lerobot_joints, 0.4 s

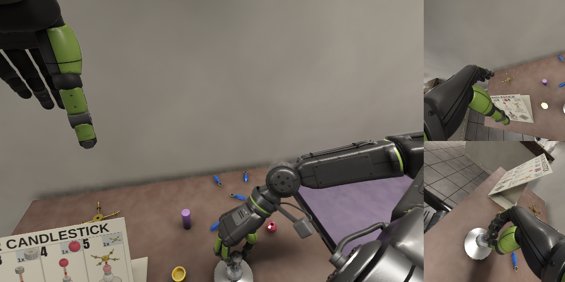R joints 4 98 -29 137 109 -38 -41, 248 -238 123, -12 5 -99, 34 94 1, 18, tips 15 29 124, 24 62 126, 6 63 125, -10 43 56, -22 42 51. L joints 137 9 -79 92 -80 102 -95, 358 -50 513, 0 0 -100, -100 0 0, 96, tips 15 12 123, 21 -106 124, 4 -106 125, -13 -107 122, -28 -104 102. Torso joints 458. Base. Camera 93 -54 624, 66 -48 -58, -59 -81 0
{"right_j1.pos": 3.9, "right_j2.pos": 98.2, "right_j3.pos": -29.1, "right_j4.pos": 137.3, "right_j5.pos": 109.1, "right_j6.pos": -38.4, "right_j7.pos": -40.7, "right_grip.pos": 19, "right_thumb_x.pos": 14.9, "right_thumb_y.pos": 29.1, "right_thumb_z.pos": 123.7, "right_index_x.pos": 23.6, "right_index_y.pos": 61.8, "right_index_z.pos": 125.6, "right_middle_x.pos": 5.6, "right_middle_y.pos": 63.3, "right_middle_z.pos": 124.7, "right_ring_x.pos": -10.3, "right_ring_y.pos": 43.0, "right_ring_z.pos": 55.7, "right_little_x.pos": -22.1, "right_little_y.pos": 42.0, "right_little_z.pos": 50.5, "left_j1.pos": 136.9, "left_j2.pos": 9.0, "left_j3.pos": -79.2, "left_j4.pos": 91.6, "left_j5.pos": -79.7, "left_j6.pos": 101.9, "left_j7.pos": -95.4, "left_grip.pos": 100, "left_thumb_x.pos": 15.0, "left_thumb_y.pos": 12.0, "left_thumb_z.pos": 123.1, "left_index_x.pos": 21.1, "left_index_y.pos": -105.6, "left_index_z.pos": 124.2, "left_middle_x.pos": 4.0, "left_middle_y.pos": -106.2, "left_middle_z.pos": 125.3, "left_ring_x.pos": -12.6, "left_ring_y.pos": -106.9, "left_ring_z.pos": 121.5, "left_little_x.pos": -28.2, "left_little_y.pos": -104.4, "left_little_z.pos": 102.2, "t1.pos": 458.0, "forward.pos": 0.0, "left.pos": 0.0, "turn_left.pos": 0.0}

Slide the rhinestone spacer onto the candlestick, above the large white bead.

{"right_j1.pos": 0.0, "right_j2.pos": 90.9, "right_j3.pos": -31.0, "right_j4.pos": 134.1, "right_j5.pos": 99.6, "right_j6.pos": -38.4, "right_j7.pos": -39.5, "right_grip.pos": 4, "right_thumb_x.pos": 15.8, "right_thumb_y.pos": 42.1, "right_thumb_z.pos": 120.7, "right_index_x.pos": 22.6, "right_index_y.pos": 52.8, "right_index_z.pos": 122.6, "right_middle_x.pos": 5.6, "right_middle_y.pos": 58.4, "right_middle_z.pos": 123.7, "right_ring_x.pos": -10.6, "right_ring_y.pos": 43.3, "right_ring_z.pos": 55.6, "right_little_x.pos": -21.4, "right_little_y.pos": 41.1, "right_little_z.pos": 50.9, "left_j1.pos": 136.9, "left_j2.pos": 9.1, "left_j3.pos": -79.1, "left_j4.pos": 91.6, "left_j5.pos": -79.7, "left_j6.pos": 102.0, "left_j7.pos": -95.4, "left_grip.pos": 100, "left_thumb_x.pos": 15.0, "left_thumb_y.pos": 12.0, "left_thumb_z.pos": 123.1, "left_index_x.pos": 21.1, "left_index_y.pos": -105.6, "left_index_z.pos": 124.2, "left_middle_x.pos": 4.0, "left_middle_y.pos": -106.2, "left_middle_z.pos": 125.3, "left_ring_x.pos": -12.6, "left_ring_y.pos": -106.9, "left_ring_z.pos": 121.5, "left_little_x.pos": -28.2, "left_little_y.pos": -104.4, "left_little_z.pos": 102.2, "t1.pos": 458.0, "forward.pos": -0.1, "left.pos": 0.2, "turn_left.pos": 0.0}
